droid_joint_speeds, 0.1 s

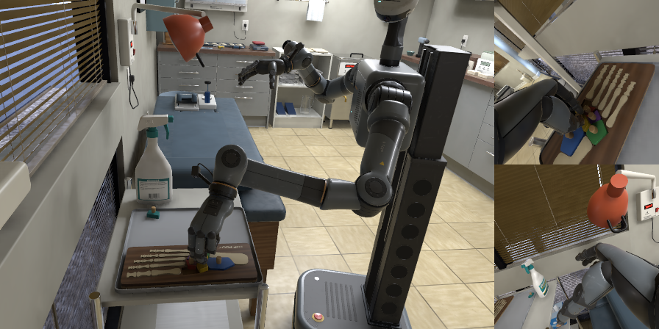R joints 25 57 -3 135 -122 60 -97, 479 -45 1131, 24 81 -54, 97 -18 17, 96, tips 17 -13 122, 29 106 124, 6 107 125, -18 107 121. L joints 7 52 3 91 14 -90 76, 504 625 866, 2 3 -100, -20 -98 -4, 2, tips 16 -37 123, 24 -56 125, 6 -55 124, -14 -43 56. Torso joints 609. Camera 333 1336 1414, 10 -91 -40, -99 -14 6

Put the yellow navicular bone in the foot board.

[0.00, 0.00, 0.00, 0.01, 0.00, 0.00, 0.00, 0.00, 0.000, 0.000, 0.000, 0.000, 0.000, 0.000, 0.000, 0.000, 0.000, 0.000, 0.000, 0.000, -0.01, -0.01, 0.00, -0.01, -0.02, -0.01, 0.04, 1.00, 0.000, 0.000, 0.000, 0.000, 0.000, 0.000, 0.000, 0.000, 0.000, 0.000, 0.000, 0.000, 0.000]
